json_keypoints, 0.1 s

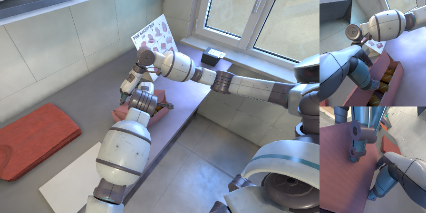R 813 128 51, 8 0 -100, -1 100 0, 62, tips 20 2 154, 21 115 155, 9 54 85. L 687 117 131, 23 -20 -95, -75 59 -31, 40, tips 22 -16 153, 22 -100 155, 9 -54 93. Camera 238 505 738, 47 -49 -73, -69 -72 4
{"right": {"points": [804.1, 127.5, 170.8, 813.6, 86.8, 51.0, 812.8, 169.3, 51.3], "thumb": [20.1, 1.7, 153.7], "index": [21.2, 114.6, 154.8], "middle": [8.6, 54.5, 84.6]}, "left": {"points": [658.9, 141.0, 245.5, 664.2, 134.6, 122.0, 709.4, 99.0, 140.6], "thumb": [21.6, -16.2, 153.3], "index": [21.7, -100.0, 154.8], "middle": [8.6, -54.2, 92.6]}}

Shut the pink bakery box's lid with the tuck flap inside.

{"right": {"points": [804.0, 127.2, 170.7, 813.7, 84.8, 50.9, 813.0, 170.6, 51.2], "thumb": [21.3, -0.2, 153.7], "index": [21.4, 115.9, 154.8], "middle": [8.6, 54.6, 88.6]}, "left": {"points": [654.0, 140.2, 231.3, 659.8, 133.5, 108.2, 703.5, 99.1, 125.9], "thumb": [20.6, -18.0, 153.2], "index": [22.2, -98.3, 155.0], "middle": [8.7, -54.2, 92.7]}}
